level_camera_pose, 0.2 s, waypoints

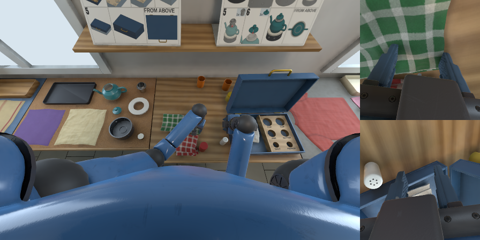R 260 666 312, 0 91 42, 0 -42 91, 44. L 97 784 338, 0 100 0, 91 0 -42, 68. Base. Head 0 63. Camera 798, 0 89 45, 100 0 0
R565667328500591542500458591044 L524696335500600500591500458068 B500500500 E500500

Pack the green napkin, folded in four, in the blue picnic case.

L524693335500600500591500458065
